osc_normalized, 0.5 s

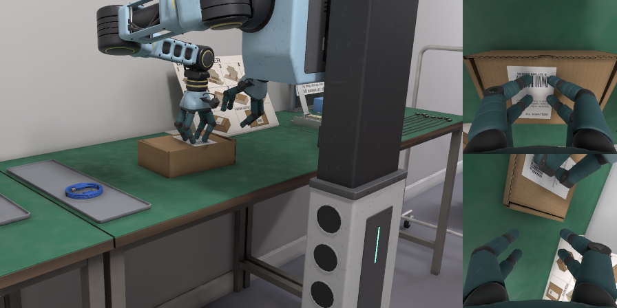R 397 -155 135, 48 12 -87, 84 22 50, 60, tips 19 -38 131, 19 38 131, -19 38 131, -19 -38 131. L 415 -5 86, 5 -1 -100, 9 100 0, 22, tips 18 19 131, 19 -19 131, -19 -19 131, -19 19 131. Base. Camera -609 901 426, 67 -69 -27, -71 -70 3

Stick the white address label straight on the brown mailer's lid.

[0.000, 0.000, 0.000, 0.000, 0.000, 0.000, -0.07, 0.000, 0.000, 0.000, 0.000, 0.000, 0.000, 0.000, 0.000, 0.000, 0.000, 0.000, 0.000, 0.000, 0.000, 0.000, 0.000, 0.000, 0.000, 0.58, 0.000, 0.000, 0.000, 0.000, 0.000, 0.000, 0.000, 0.000, 0.000, 0.000, 0.000, 0.000, 0.000, 0.000, 0.000]
